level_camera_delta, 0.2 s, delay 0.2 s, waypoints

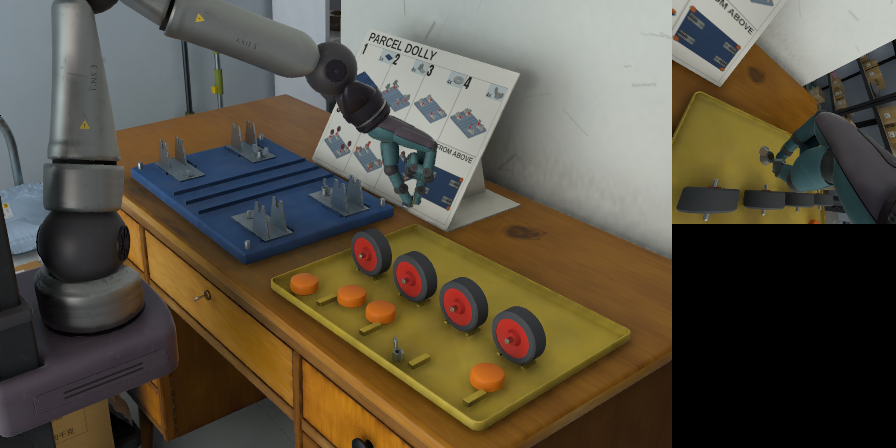R 117 522 1154, 10 97 -24, 95 -2 31, 0, tips 15 41 124, 16 55 125, 7 45 63, -10 43 56, -22 42 51. Base. Camera 661, 0 44 90, 100 0 0

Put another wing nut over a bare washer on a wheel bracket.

R445499533501458499501t501509497i502491497m500500500r500500500l501499500 B501500500
